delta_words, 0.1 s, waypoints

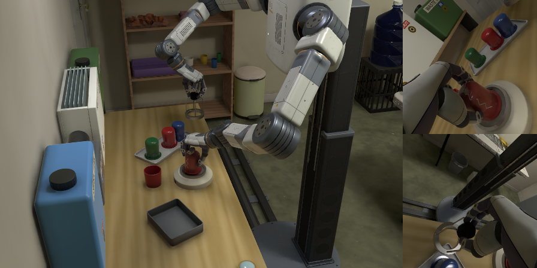R -43 802 1688, 0 100 0, 99 0 -15, 25, tips 15 26 124, 24 66 125, 6 65 125, -10 43 56, -22 42 51. L -48 899 1360, -31 95 9, 68 29 -67, 51, tips 15 -12 124, 23 -78 125, 6 -78 125, -10 -40 63, -21 -39 57. Base. Camera 1754, -1 51 86, 100 2 0

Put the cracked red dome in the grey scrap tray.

R up 1 away 1 close 15t500516495i499494498m500490496r500499501l501499501 L up 35 tipaway 0 close 15t501481498i499508499m500509498r500500497l501500497 B500500499
